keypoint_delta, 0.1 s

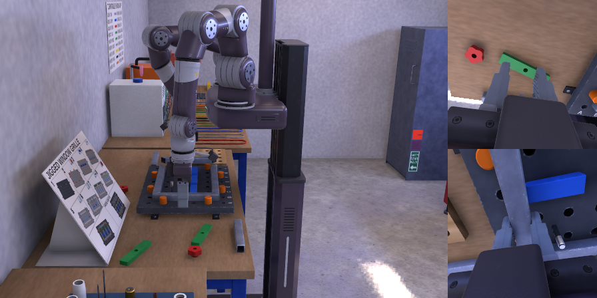R -137 610 1855, 0 100 0, 4 0 -100, 25. L -109 566 1337, 0 100 0, -4 0 100, 35. Base. Camera 692, 0 29 96, 100 -2 0

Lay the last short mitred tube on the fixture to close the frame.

R499504500501499476500499525 L500500500 B500500500
